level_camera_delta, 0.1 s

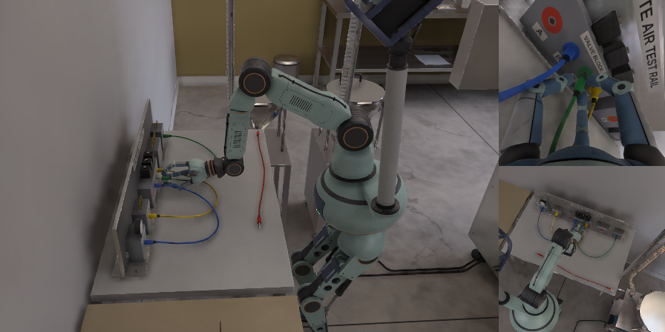R -282 953 1309, -97 21 -7, -17 -49 86, 25, tips 0 -23 147, 15 9 147, -17 10 147. Base. Camera 1856, 1 57 82, 100 -2 0

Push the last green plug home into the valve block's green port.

R500501500500500500491t500505500i496498500m504497500 B500500500
